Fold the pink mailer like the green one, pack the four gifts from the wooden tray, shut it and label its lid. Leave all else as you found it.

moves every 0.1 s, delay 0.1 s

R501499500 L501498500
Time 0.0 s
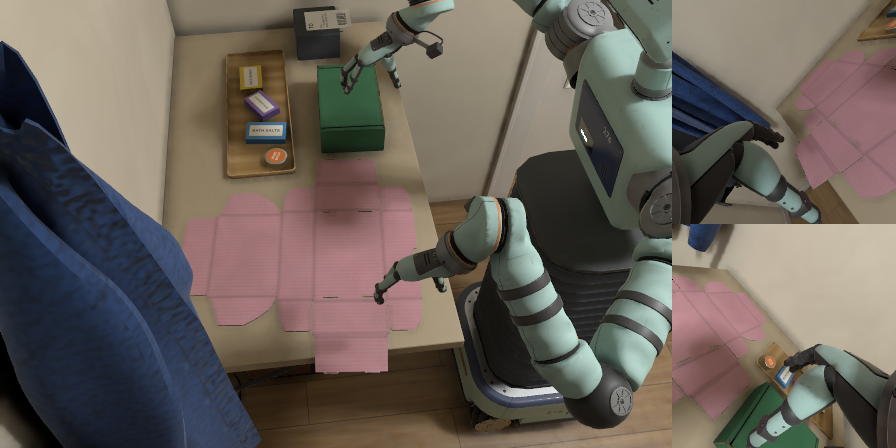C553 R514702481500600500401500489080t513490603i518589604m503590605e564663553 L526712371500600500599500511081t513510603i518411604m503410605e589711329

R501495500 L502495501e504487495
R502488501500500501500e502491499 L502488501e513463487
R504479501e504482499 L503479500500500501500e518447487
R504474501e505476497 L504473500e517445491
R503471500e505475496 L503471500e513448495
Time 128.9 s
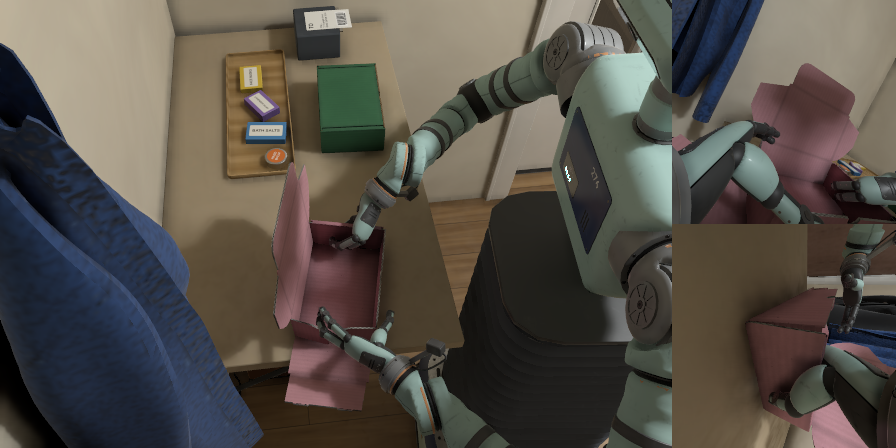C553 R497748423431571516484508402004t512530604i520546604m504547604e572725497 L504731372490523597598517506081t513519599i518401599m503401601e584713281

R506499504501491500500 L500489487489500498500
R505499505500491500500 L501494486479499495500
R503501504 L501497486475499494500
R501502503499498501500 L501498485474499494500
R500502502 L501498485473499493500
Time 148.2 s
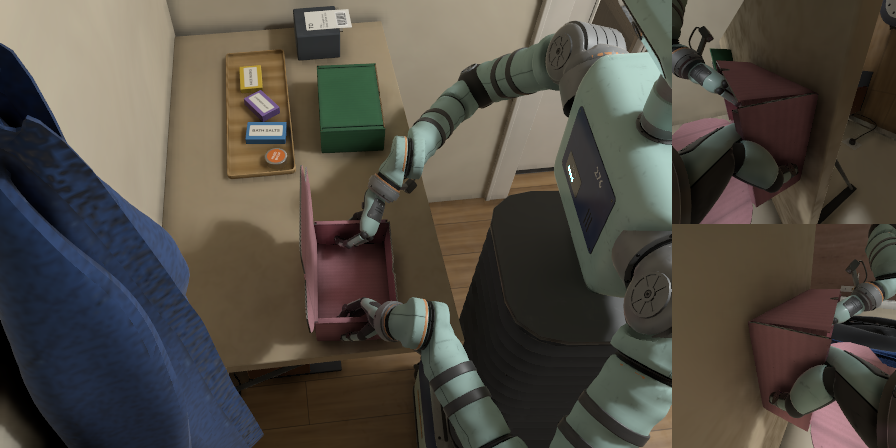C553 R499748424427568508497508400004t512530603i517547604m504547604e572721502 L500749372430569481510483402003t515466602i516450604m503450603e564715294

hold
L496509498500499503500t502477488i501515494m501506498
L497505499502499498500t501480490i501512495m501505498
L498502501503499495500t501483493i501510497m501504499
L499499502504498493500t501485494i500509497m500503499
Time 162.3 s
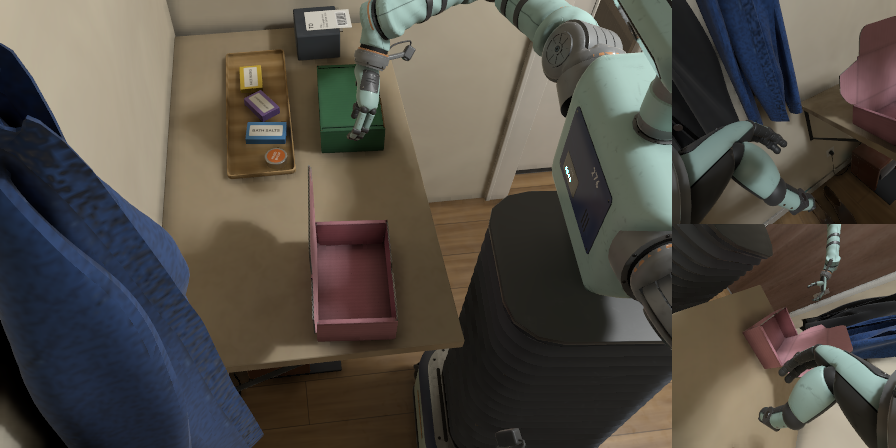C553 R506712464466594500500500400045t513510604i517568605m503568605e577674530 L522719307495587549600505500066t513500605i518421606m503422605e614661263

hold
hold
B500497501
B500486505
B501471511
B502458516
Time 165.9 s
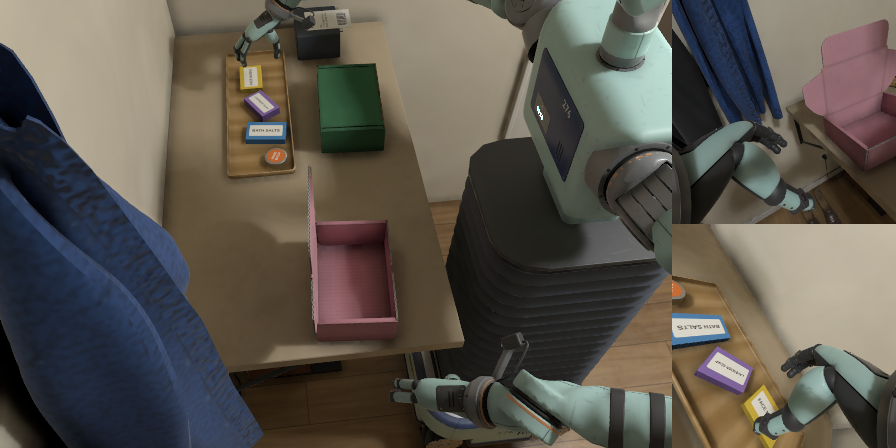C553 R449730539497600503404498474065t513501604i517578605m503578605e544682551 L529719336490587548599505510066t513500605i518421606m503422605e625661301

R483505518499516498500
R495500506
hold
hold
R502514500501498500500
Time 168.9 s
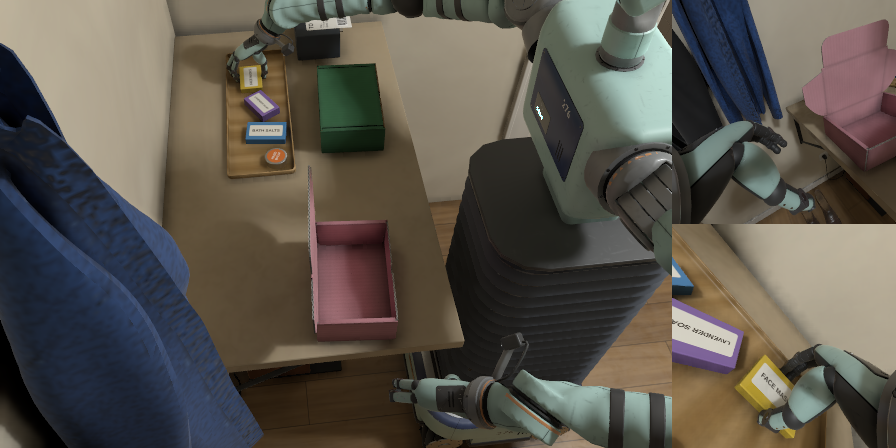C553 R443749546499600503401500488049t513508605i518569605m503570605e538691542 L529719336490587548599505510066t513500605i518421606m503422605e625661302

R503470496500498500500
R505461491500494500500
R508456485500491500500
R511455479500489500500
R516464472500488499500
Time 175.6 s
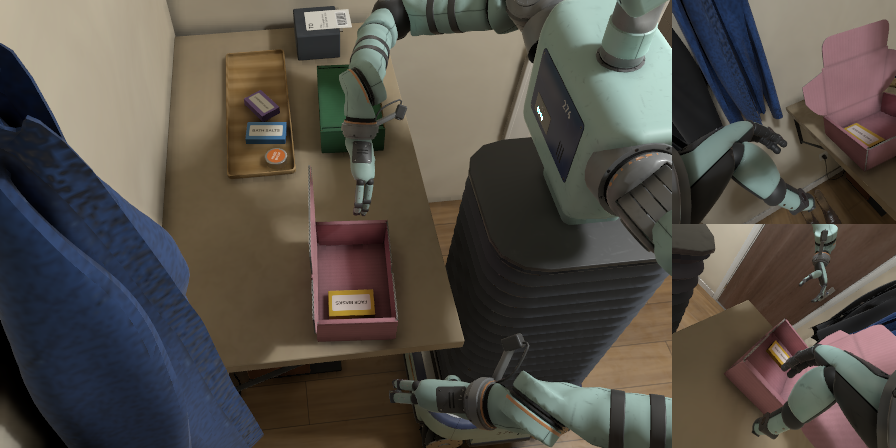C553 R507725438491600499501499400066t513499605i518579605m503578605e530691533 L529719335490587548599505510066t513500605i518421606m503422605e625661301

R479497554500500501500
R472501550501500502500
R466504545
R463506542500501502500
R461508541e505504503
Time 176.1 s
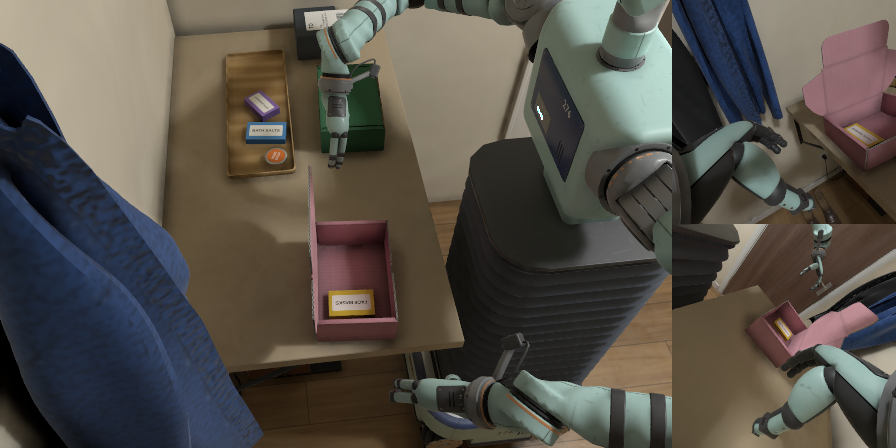C553 R492725465488599499501499400066t513499605i518579605m503578605e539687546 L529719336490587548599506510066t513500605i518421606m503422605e625661301

R461508540501501502500
R461508540501501502500
R461508540501500503500
R460508540
R460508540501501502500
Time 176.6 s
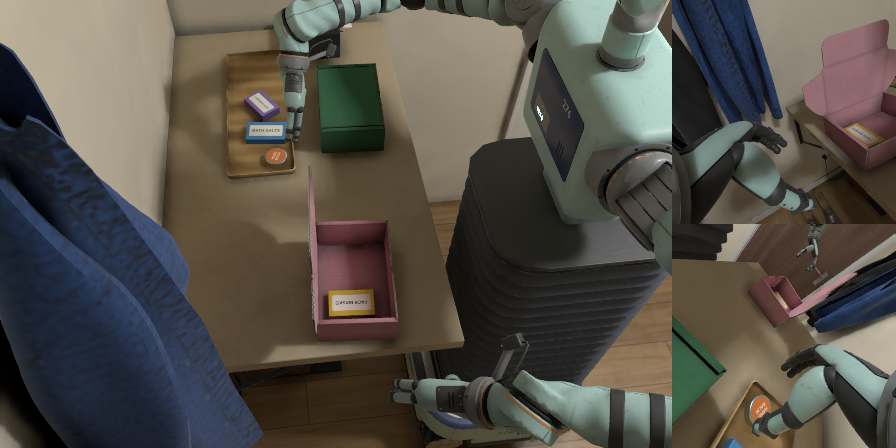C553 R469730487485599499500499400066t513499605i518579605m503578605e537689542 L529719336490587548599505510066t513500605i518421606m503422605e625661302

R464507537501501503500
R479504522
R494501507
hold
hold
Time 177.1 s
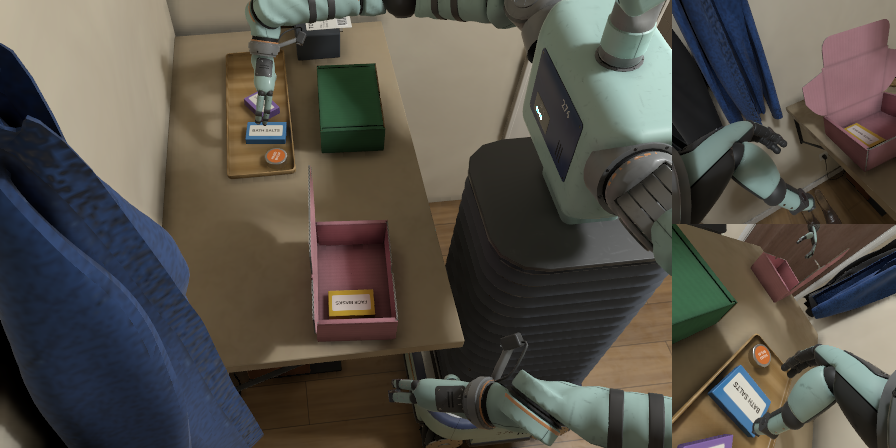C553 R457733499483599500499499400066t513499605i518579605m503578605e533688538 L529719336490587548599505510066t513500605i518421606m503422605e625661302

R500513500m500501500
R499528499
R499529499
R500525499
R501521500
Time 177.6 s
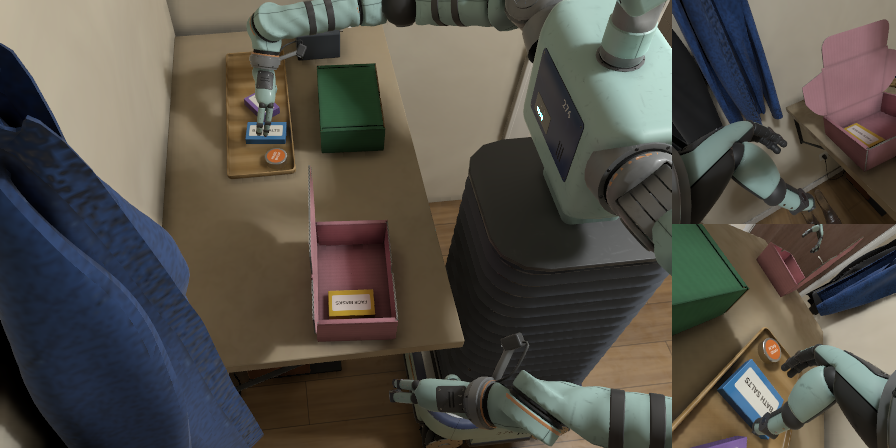C553 R456744499483599500499500400067t513499605i518579605m503579605e532694533 L529719336490587548599505510066t513500605i518421606m503422605e625661302

R501516500
R501509500
hold
hold
hold
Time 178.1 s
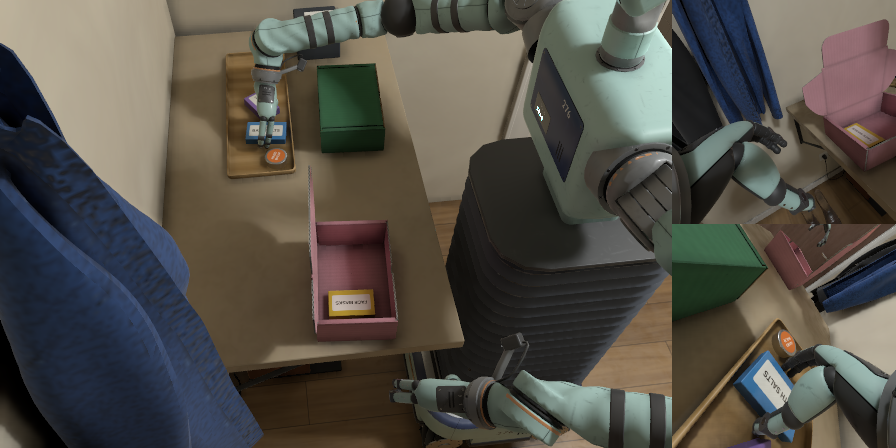C553 R456751499483599500499500400067t513499605i518579605m503579605e532696532 L529719336490587548599505510066t513500605i518421606m503422605e625661302

Rt500505500i500494500m500495500
Rt500510500i500489500m500489500
Rt500508500i500494500m500492500
Rt500504500m500499500
Rt500508500i500496500m500500499
Rt500510500i500493500m500498500
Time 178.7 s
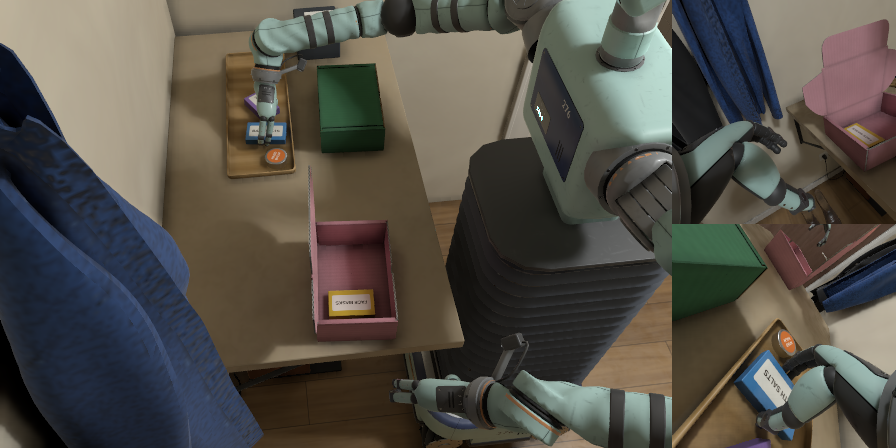C553 R456751499483599500499500400054t513506605i518572605m503573605e532696532 L529719336490587548599505510066t513500605i518421606m503422605e625661302

R501492501
R501482501t501510500i500491500m500495500
R503471497t501510499
R506463492
R508458488t500511499
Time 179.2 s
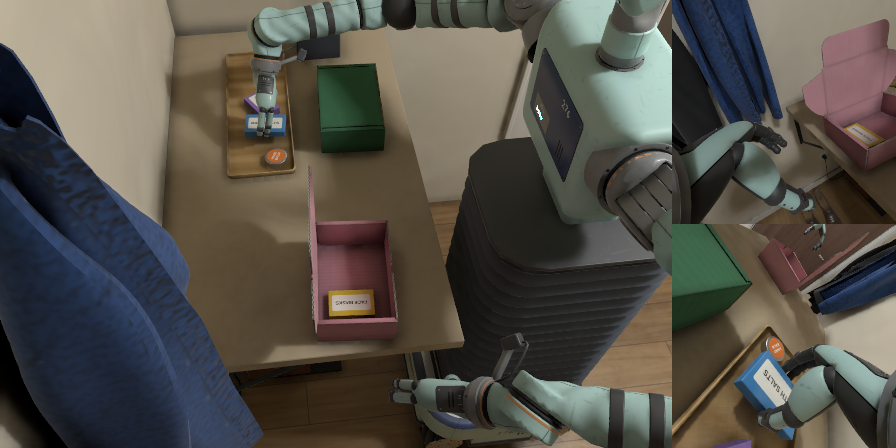C553 R457739497483598500499500400051t513507605i518570606m503571606e533692536 L529719336490587548599505510066t513500605i518421606m503422605e625661302

R510454485
R518462479
R530478471
R537490467500499500500e512496515
R540493467
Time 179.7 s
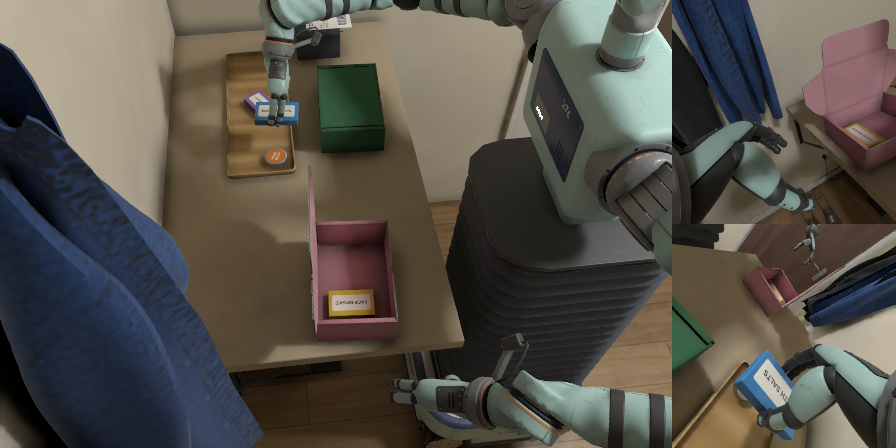C553 R469724484482598501499501400051t513507605i518570606m503571606e537686544 L529719336490587548599505510066t513500605i518421606m503422605e625661302

R540494467
R540494466
R540494465
R539494465
R538495465
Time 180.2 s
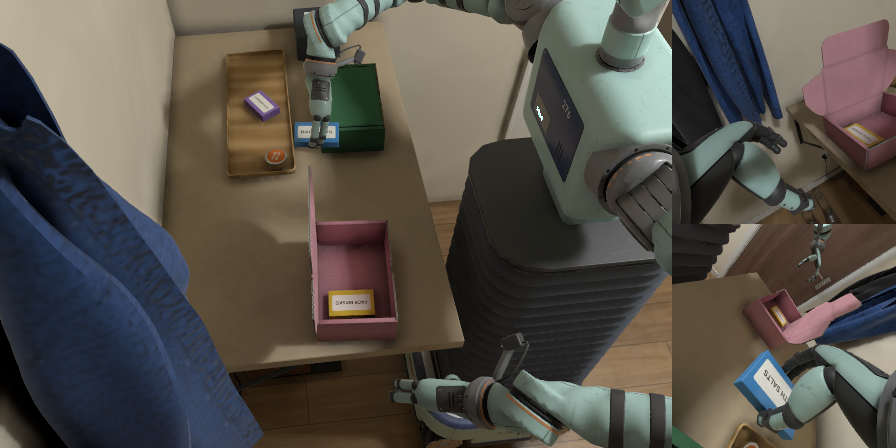C553 R491721465482598501500501400051t513507605i518570606m503571606e539685546 L529719336490587548599505510066t513500605i518421606m503422605e625661302

R536496463
R531497459
R525500456499499500500
R519501453
R515502452t502511499m500497499e479514460
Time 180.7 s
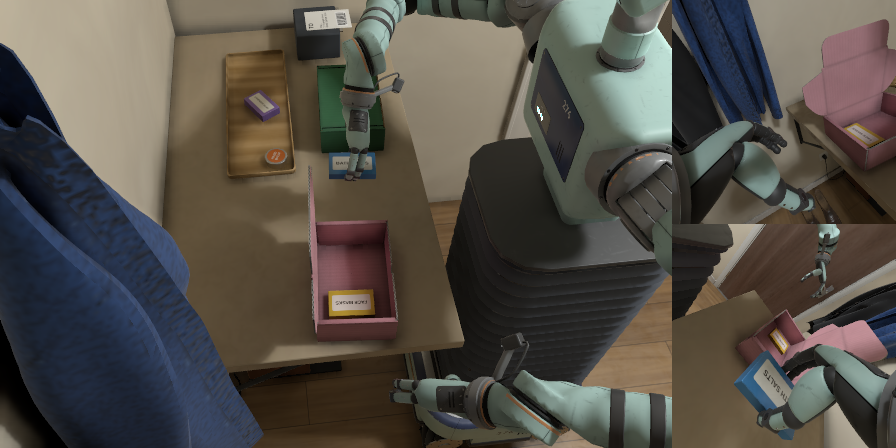C553 R506721441482598501500501400051t513507605i518570606m503571606e530688534 L529719335490587548599505510066t513500605i518421606m503422605e625661301

R509503452e481514456
R502504451499499500500e482511453
R497505450e484508451
R495506450e488506450
R497504463e493504462
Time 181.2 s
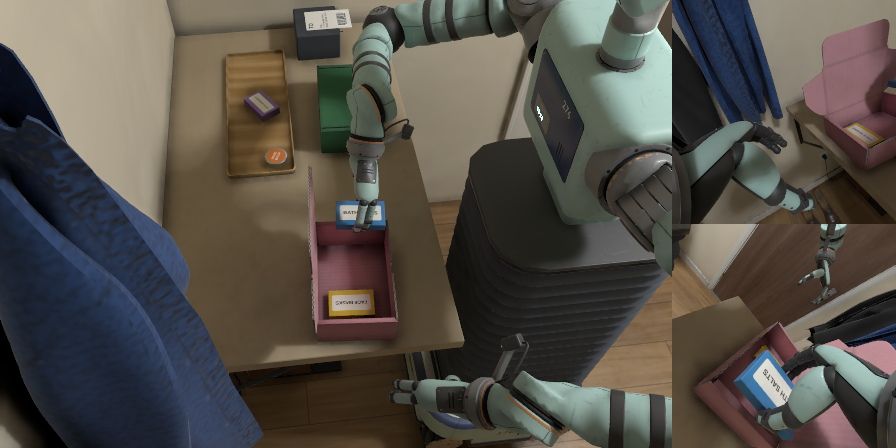C553 R507724413483598501501501400051t514507604i518571606m503571605e520693508 L529719335490587548599505510066t513500605i518421606m503422605e625661301

R499500484e498503482
R500499498
Rt499511500
hold
hold
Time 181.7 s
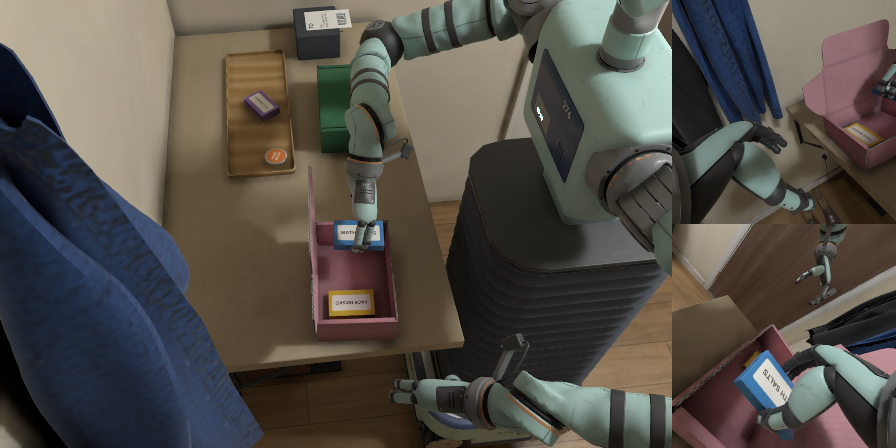C553 R506725409482598500501500400051t513507605i518570606m503571605e520694504 L529719336490587548599505510066t513500605i518421606m503422605e625661302

hold
R500499501
hold
hold
hold
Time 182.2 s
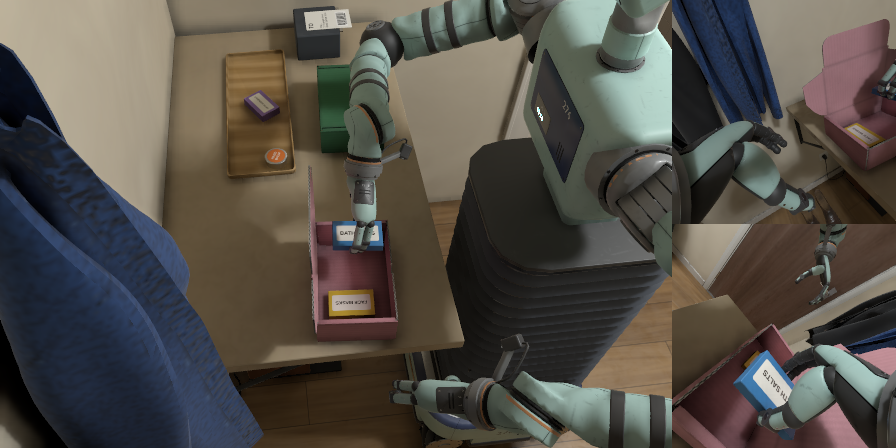C553 R506725409482598500501500400051t513507605i518570606m503571605e520695504 L529719335490587548599505510066t513500605i518421606m503422605e625661302

R497514502500499500500
R493529502500498499500
R495535501500498499500
R499535501
R501531502
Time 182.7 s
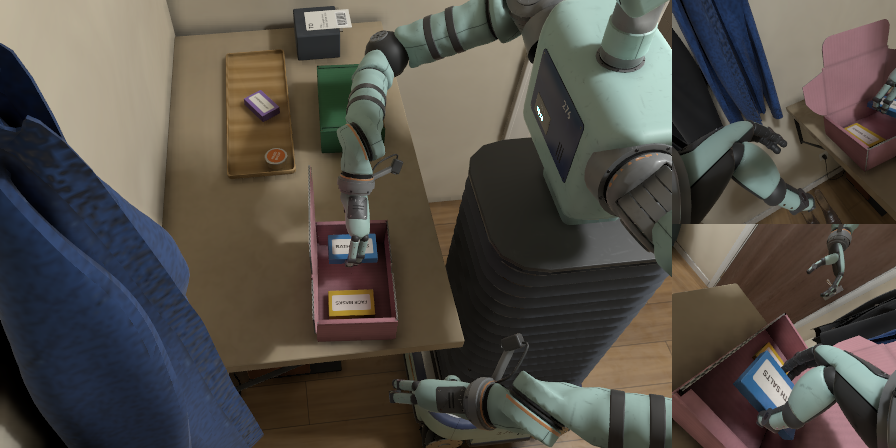C553 R504740409483599500504500400051t513507605i518570606m503571605e524702503 L529719335490587548599505510066t513500605i518421606m503422605e625661301

R502526502
R502520501
R501515501
R500507501t502511499i499493499
hold
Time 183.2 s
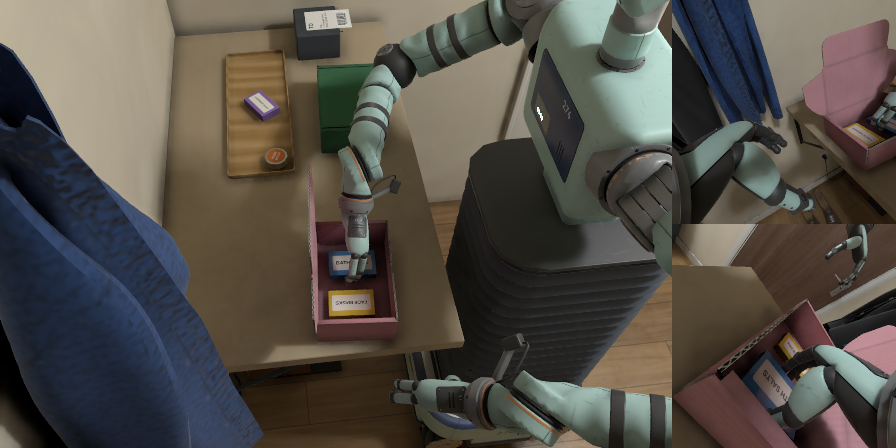C553 R504751409483599500504500400051t513507605i518570606m503571605e528708503 L529719335490587548599505510066t513500605i518421606m503422605e625661302

hold
hold
hold
hold
R502498501t499511500
hold
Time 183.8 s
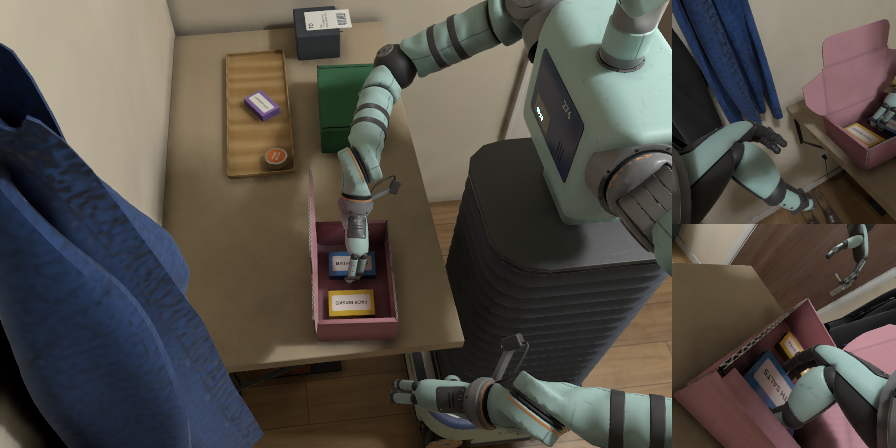C553 R504751409483599500504500400051t514507605i517571605m503571605e528708503 L529719335490587548599505510066t513500605i518421606m503422605e625661302

hold
hold
R501497501t500508500i500494500m500498500
R501495501t500503500i500498500m500499500
R501489501t500499500i500501500m500501500
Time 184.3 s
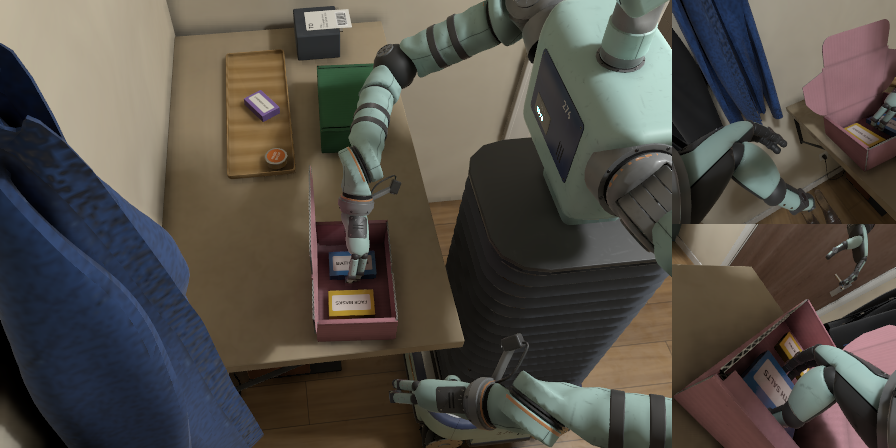C553 R504750409483599500504500400052t513507605i517571605m503571605e527708503 L529719335490587548599505510066t513500605i518421606m503422605e625661302

R501480501t500499500i500501500m500501500
R500469501t500498500i500502500m500502500
R500460503t500498500i500503500m500503500
R503461511500502500500t500496500i500506500m500505500
R506468522500505500500i500505500e497486520
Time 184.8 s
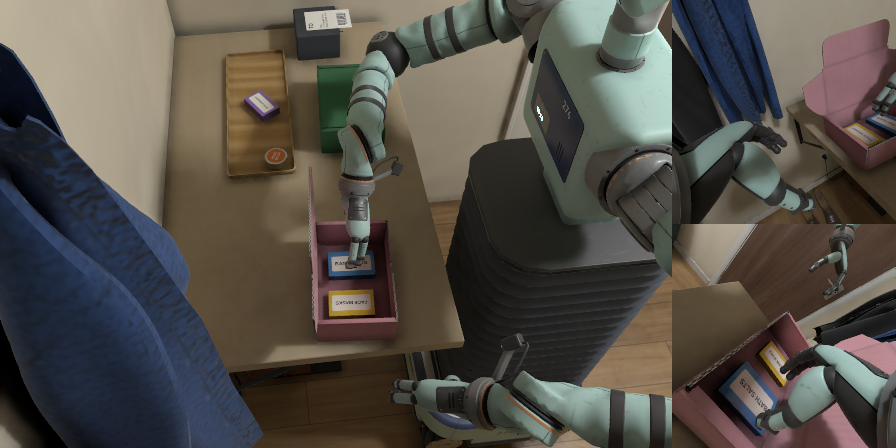C553 R504734411483599500502500400058t513504605i517575605m503575605e523699506 L529719335490587548599505510066t513500605i518421606m503422605e625661302

R509476538500509500500e504491534
R511483550500512500500e511491545
R509487555500513500500e516490549
R504489556501513500500e519488548
R493492554501512499500
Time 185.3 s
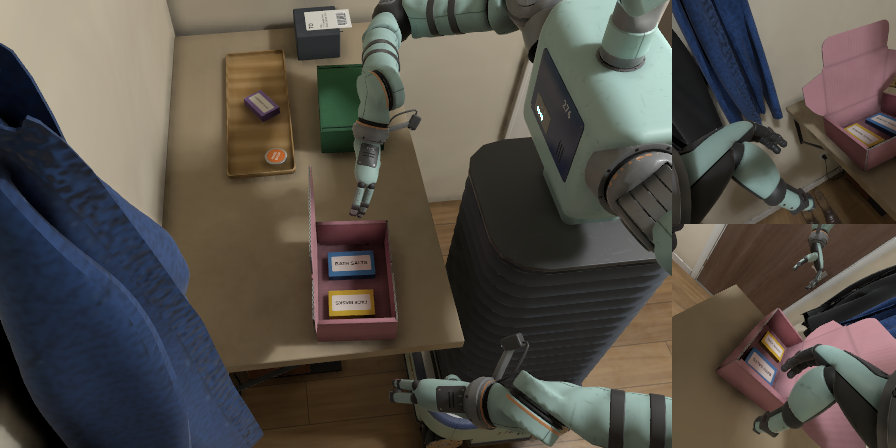C553 R508724437482598503481500402064t513501605i517578605m503577605e529693530 L529719336490587548599505510066t513500605i518421606m503422605e625661302

R482495553500512499500
R476498552500513500500
R473500550501513500500
R470502548501513500500
R468504547501513500500
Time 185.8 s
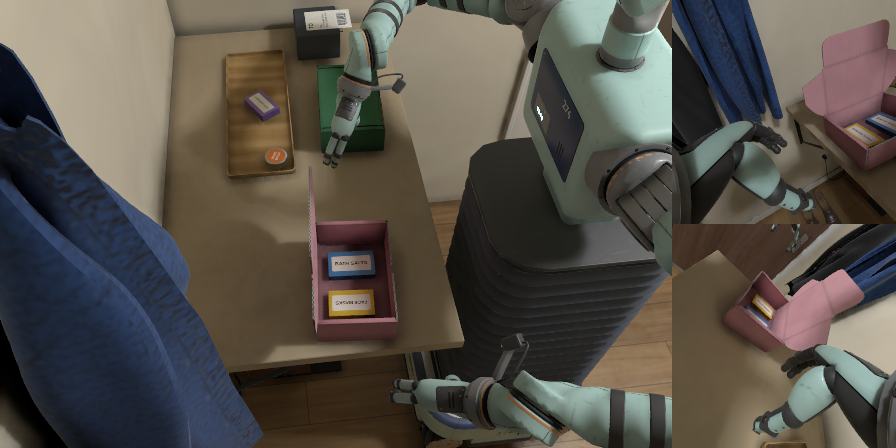C553 R495724465485599507458500409064t513501605i517578605m503577605e542685548 L529719335490587548599505510066t513500605i518421606m503422605e625661301

R467505546500513501500
R467506546500513501500
R467505545501513500500
R467505546501513500500
R467505545500513501500e504503502
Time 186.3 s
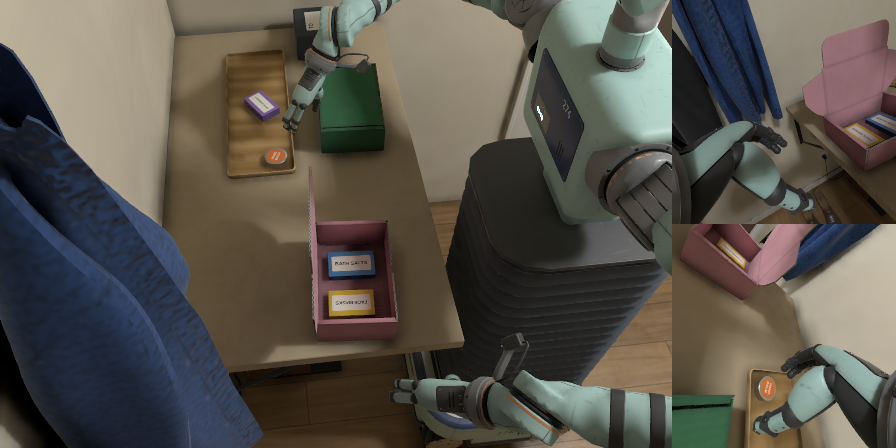C553 R476728490487599511437501422064t513501605i517578605m503577605e548682554 L529719336490587548599505510066t513500605i518421606m503422605e625661301

R467506545501513501500
R467506545501513501500
R467505545501513501500
R467505545501513501500
R470505542501512501500
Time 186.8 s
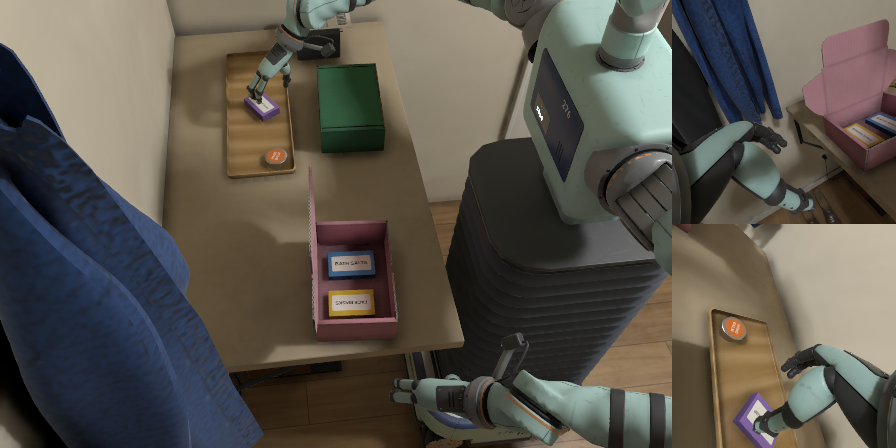C553 R457731515490598514420501440064t513501605i517578605m503577605e546684553 L529719336490587548599505510066t513500605i518421606m503422605e625661302

R482502525500507501500
R494500507
hold
R502498499501500500500
hold
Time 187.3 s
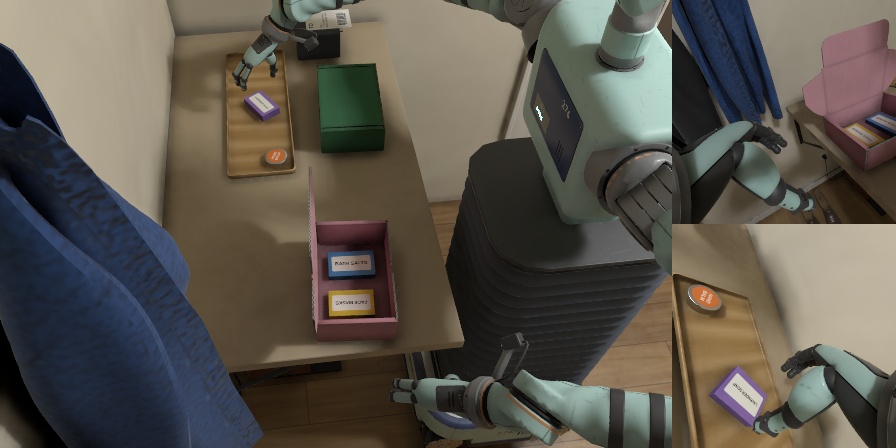C553 R452732522490598515416500445064t513501605i517578605m503577605e544684551 L529719336490587548599505510066t513500605i518421606m503422605e625661302

hold
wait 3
R500499499
hold
R501499500
hold
